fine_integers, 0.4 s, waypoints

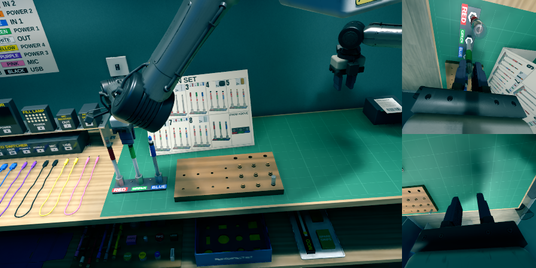R 210 -260 249, 0 0 -100, -39 -92 0, 32. L 415 468 205, 0 1 -100, 87 -49 0, 15. Base. Camera -465 608 770, 75 -34 -56, -47 -88 -9
20972,-26007,24872,30784,-6250,-5,3235,41497,46760,20512,-27051,-15913,-81,1541,0,0,0

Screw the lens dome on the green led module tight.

20981,-26030,24862,30780,-6249,-6,3235,41517,46799,20592,-31221,-3049,-36,1062,15,41,-2
